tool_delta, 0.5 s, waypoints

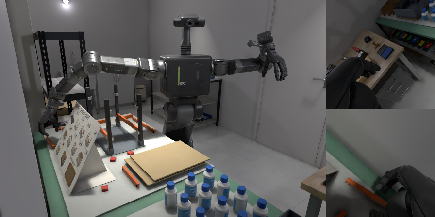R -645 508 1169, 15 98 12, -75 19 -63, 39, tips 15 20 125, 24 73 125, 6 74 125, -9 40 66, -21 39 60. L 570 191 1163, 1 100 0, -24 0 97, 96, tips 15 12 123, 21 -106 124, 4 -106 125, -13 -107 122, -28 -104 102. Base. Camera 598, 0 30 95, 100 0 0

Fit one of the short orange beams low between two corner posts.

R498524541500499500486t500509500i500494500m500494500r500500500l500500500 L500500500 B500500500
